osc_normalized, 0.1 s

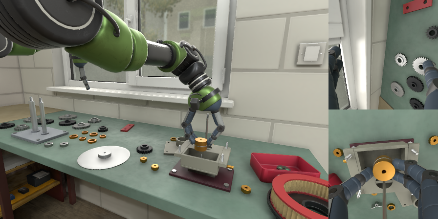R 368 -336 126, 0 1 -100, 0 100 1, 28, tips 0 -23 145, 12 23 147, -12 22 147. L 563 260 288, 69 1 -72, -72 1 -69, 126, tips 0 75 145, 12 -74 147, -12 -74 147. Base. Camera -121 -441 315, 89 41 -21, 42 -91 2

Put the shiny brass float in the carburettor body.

[-0.002, -0.001, -0.006, 0.000, -0.005, -0.005, 0.78, 0.000, 0.000, 0.000, 0.000, 0.000, 0.000, 0.000, 0.000, 0.000, 0.000, 0.000, 0.000, 0.000, 0.000, 0.000, -1.00, 0.000, 0.000, 0.000, 0.000, 0.000, 0.000, 0.000, 0.000, 0.000, 0.000, 0.000, 0.000]
